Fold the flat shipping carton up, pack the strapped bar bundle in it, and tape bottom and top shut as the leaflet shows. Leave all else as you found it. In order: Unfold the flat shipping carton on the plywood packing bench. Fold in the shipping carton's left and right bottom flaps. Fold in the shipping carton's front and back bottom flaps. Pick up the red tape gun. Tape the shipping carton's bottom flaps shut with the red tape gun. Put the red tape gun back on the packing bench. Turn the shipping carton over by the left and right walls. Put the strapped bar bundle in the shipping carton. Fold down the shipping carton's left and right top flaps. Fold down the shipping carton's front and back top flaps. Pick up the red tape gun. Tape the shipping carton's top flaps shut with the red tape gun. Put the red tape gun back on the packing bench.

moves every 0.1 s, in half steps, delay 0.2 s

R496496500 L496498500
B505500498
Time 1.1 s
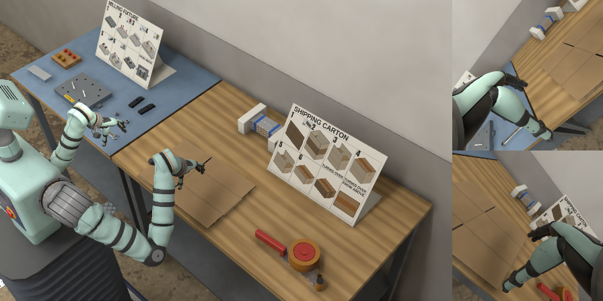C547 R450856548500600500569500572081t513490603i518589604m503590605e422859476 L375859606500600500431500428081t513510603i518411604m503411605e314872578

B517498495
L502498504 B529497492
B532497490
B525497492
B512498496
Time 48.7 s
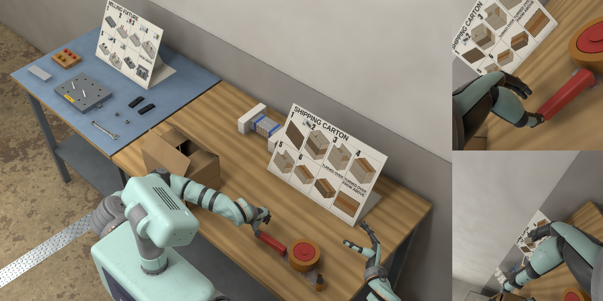C547 R577833469433471569566520572081t512490603i518589604m504590605e557818361 L511890519500600500434500425040t513487605i517435605m503434605e426838531

hold
hold
Rt501500500
Rt515504501i501506498m500502499
Rt539531498i502516491m500513497
Rt550557484i503523486m500523493
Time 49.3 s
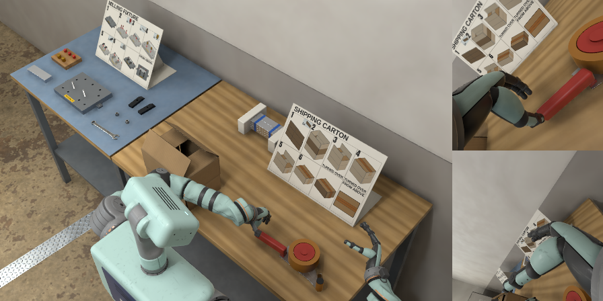C547 R578833469434470569566521572081t513490603i518589604m504590605e557818362 L510890519500600500434500425040t513487605i517435605m503434605e426838531

Rt535577467i504528478m500532485
Rt502574461
Ri502511489m500516487
Rt482525485i501503497m500505495
Rt490508496i500494504m500499501
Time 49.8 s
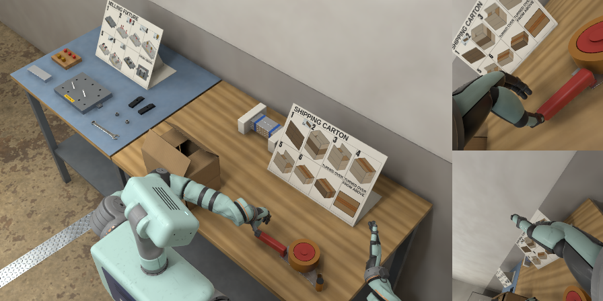C547 R578833469434471569566521572036t564572570i522617586m504623592e557818362 L510890519500600500434500425040t513487605i517435605m503434605e426838531

Rt498501500i499476511m500483510
Rt502497503i498459507m500462512
Rt501497504i498458498m500452503
Rt501497502m500461495
Rt503498501
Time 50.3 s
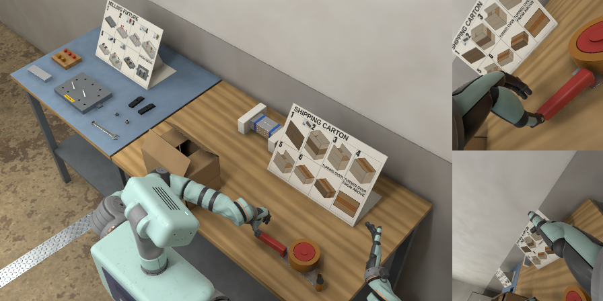C547 R578833469434471569566521572000t551584565i520587595m504601600e557818362 L510890519500600500434500425040t513487605i517435605m503434605e426838531

Rt503497501i500496498
hold
L498502500
L498526500
L496550500t500497500i500502501m500502501
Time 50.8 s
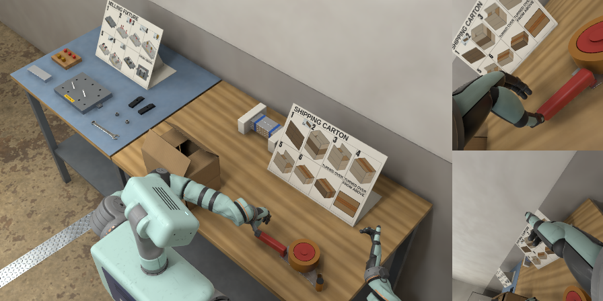C547 R578833469434471569566521572000t554581567i520568588m504571593e557818362 L511890519500600500434500425040t513487605i517435605m503434605e426838531

L496552500t500494499i500502500m500501500
L496544500t500497500m500502500
L496530500t500495500i500505500m500506500
L496516500m500505500e504502498
L498504500t500496500m500505500
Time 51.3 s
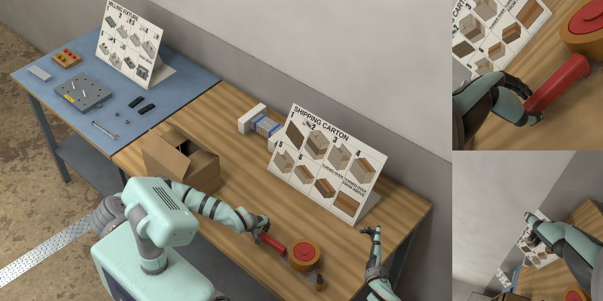C547 R578833469434471569566521572000t554580567i520567588m504571593e557818362 L510903519499600500434500425034t513483604i517437605m504436605e426843528

Lt500496500i500505500m500505500
Lt500496500i500505500m500505500
Lt500496500i500505500m500505500
Lt500496500i500505500m500505500
Lt499500500i500501500m500501500
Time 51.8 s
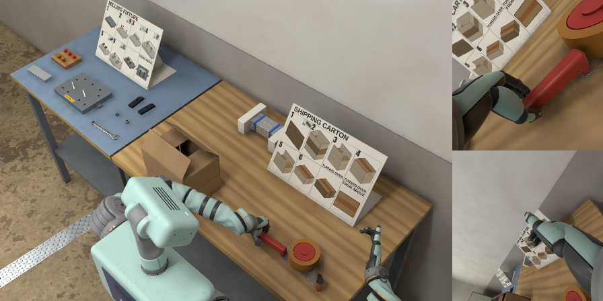C547 R578833469434471569566521572000t554580567i520567588m504571593e557818362 L511904519500600500434500425021t513478605i517444605m504444605e426844527

Lt501488496i500508497m500504498
Lt502476491i500515494m500507496
Lt503469486i499520492m500510495
Li499519492
L498494500t503470487i499520492m501511496
L506478504500504500500m501511496
L516458509500508500500
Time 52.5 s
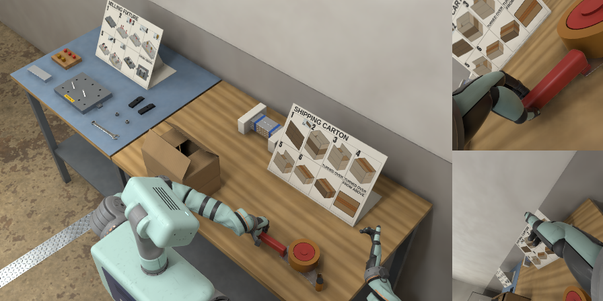C547 R578833469434471569566521572000t554580567i520567588m504571593e557818362 L510904519500600500434500425016t512475604i516447605m503446605e426844527

L530436511500512500500
L542418509500514498500
L548412506500516498500
L550412500500518498500e540448507
L552416492500518498500e544448501
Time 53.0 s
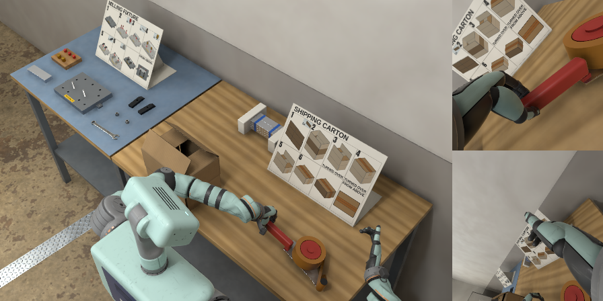C547 R578833469434471569566521572000t554580567i520567588m504571593e557818362 L519889521500600500427500432016t512474604i515446605m504446605e430837530

L554418486500516498500t504472487i502522491
L557420480500516498500
L557424472500518498500
L557428464500518498500
L555432458500518498500
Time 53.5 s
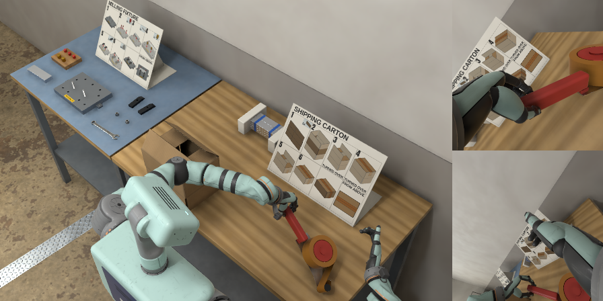C547 R578833469434471569566521572000t554580567i520567588m504571593e557818362 L534868517499600500416500445016t515475604i522447606m504446605e442824529

L556436452500518498500
L554438446500518496500
L550444438500518496500
L546450431498518498500t505470486i493519491
L542454425498518498500
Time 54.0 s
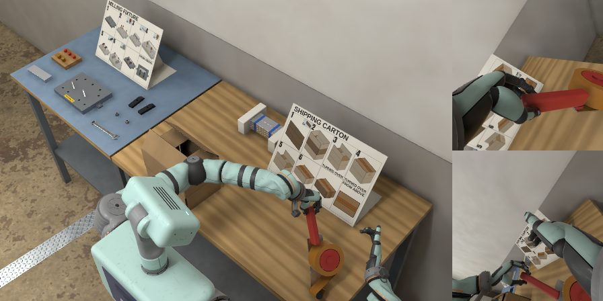C547 R578833469434470569566521572000t554580567i520567588m504571593e557818361 L551851504499600501408500460016t512476604i524448605m504446605e457814521

L541460421498518498500
L535464417500518498500
L527466421500518498500t507469486i493520490
L504458450498522498500
L480448489498526498500
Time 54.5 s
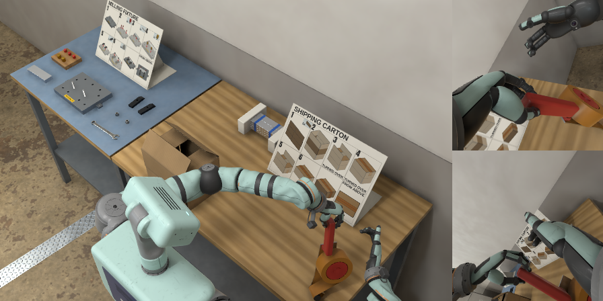C547 R578833469434470569566521572000t554580567i520567588m504571593e557818362 L563842482499600501403499477016t512476604i524448605m504446605e470807505

L455444527498524498500
R492494506 L436448552498520498500e458490571
R477496517 L428454564498516500500t507469486i493521490m500510496e450494572
R463496531 L428458564498516502500e446494566
R453496542 L428462562498514502500
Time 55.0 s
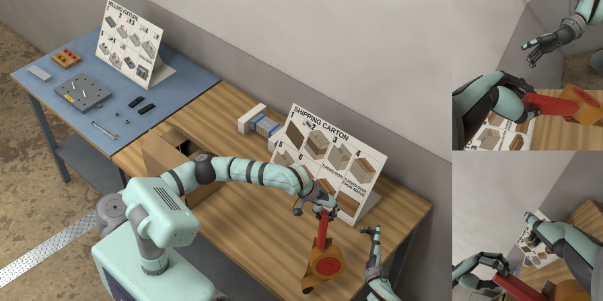C547 R577833470434471569566521572000t554580567i520567588m504571593e557818362 L554829485501600501400501497016t513476604i523448605m504447605e466803512

R444496548 L426466562498514500500
R438496554 L424470564498514502500
R432496560 L422476565498514502500m500506498
R428496566 L422484567500514502500
R426496568 L422490567500516502500
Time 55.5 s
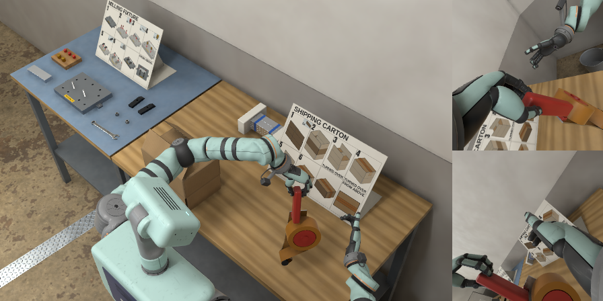C547 R563833483434470569566521572000t554580567i520567588m504571593e557824367 L536821502501600501401501511016t516476604i519447605m504449604e449803530

R426498568 L422492565498518502500
R428498566 L424494562498520502500
R430496564 L443496544500520500500
R432496562 L467496523500518500500
R438496556 L486496508498510502500
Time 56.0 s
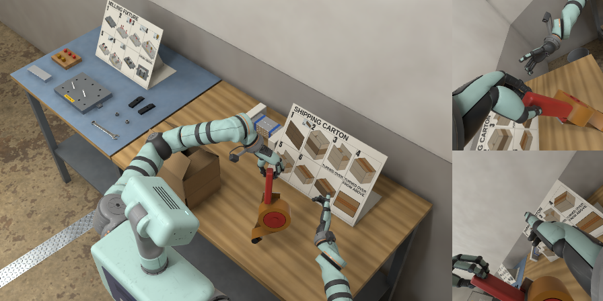C547 R544833502434471569566521572000t554580567i520567588m504571593e554837381 L516820520501600501404501528016t516476604i519447605m503449604e430805540

R444496548 L496494500498504502500
R453498540
R461498535 Lt502469486m501506498
R475496519
R490496504
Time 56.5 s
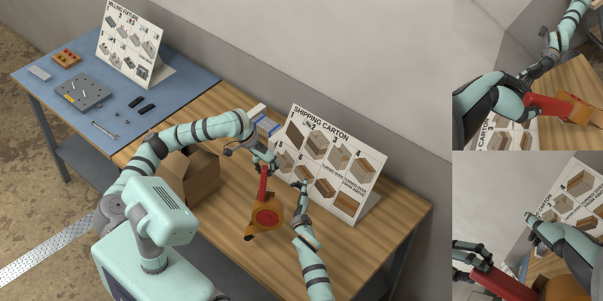C547 R529833517434470569566521572000t554580567i520567588m504571593e546848396 L514820522500600501406500535016t516476604i519447605m503449604e427806541

hold
hold
hold
hold
R500496498
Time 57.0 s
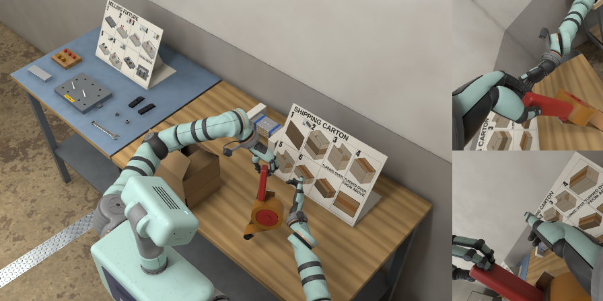C547 R527833519434471569566521572000t554580567i520567588m504571593e544850399 L514820522500600501406500535016t515476604i519447605m504448604e427806541

R500496496 L498496496
hold
L498494496
hold
hold
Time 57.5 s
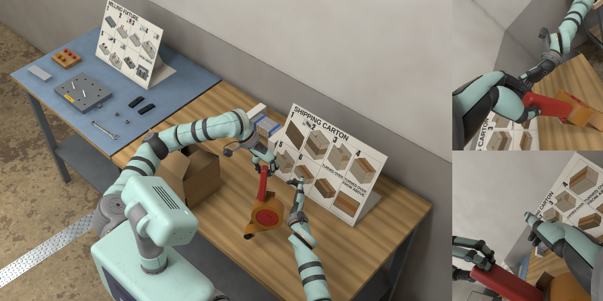C547 R527833519434471569566521572000t554580567i520567588m504571593e544849399 L514820522500600501406500535016t515476604i519447605m504448604e427806541

R460502511508490500500
R421508523512482500500
R413504525508486500500
R421498519
R434494512
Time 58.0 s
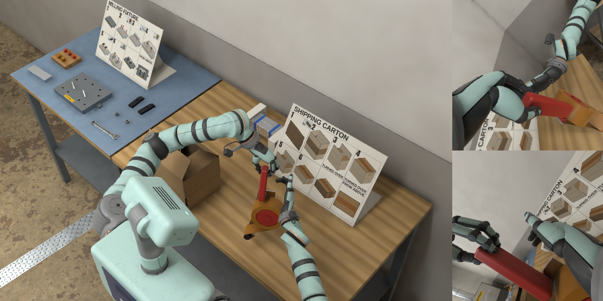C547 R517834522429467562560517578000t554580567i520567588m504571593e542851403 L514820522500600501406500535016t515476604i519447605m504448604e427806541

R450494506i499494497m500493497
R466496503i499495496m500494496
R480496501t499501500i500494496m500494496
R490496500t498502499i500495497m500495497
Rt500501500i500499500m500498500
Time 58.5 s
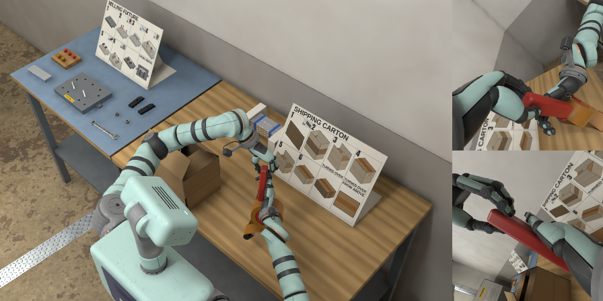C547 R503834525428467561559517579000t554580567i519563585m504565590e532858409 L513820522500600501406500535016t514476604i519447605m504448605e427806541

Ri500500501
Rt500499501i500494496m501493496
Ri500491493m501490492
Ri500491493m500490492
Ri500500501m500492491
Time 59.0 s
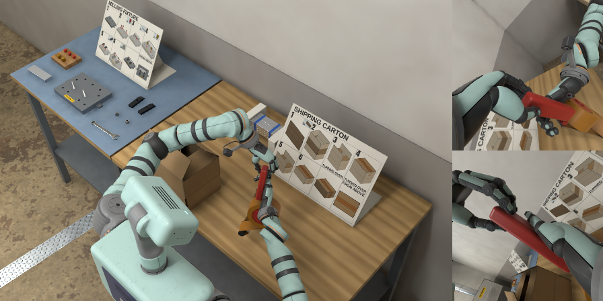C547 R502834526428467561559517579000t555581566i519557582m504559587e531858410 L514820522500600501406500535016t514476604i519447605m504447605e427806541

Rm500494491 L500494496498500500500
Ri500503502m500495490
Rm500494490
Ri500499499m500499499 Lt504469486i498523489
Ri500498498m500499499
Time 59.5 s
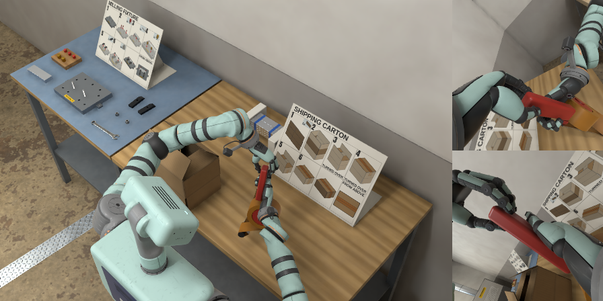C547 R502834526428466561559517579000t554581566i519555581m504548573e531858410 L514820522500600500406500535016t514476604i519447605m504447605e427806541

Ri500497497m500499498
Ri500496496 Li502520492
Ri500495495m500498496 Li503518492
Ri499495495m500498495 L500498498t503476491i502514495m501505498
Ri499496495 Lt500491498i499506498m500502499
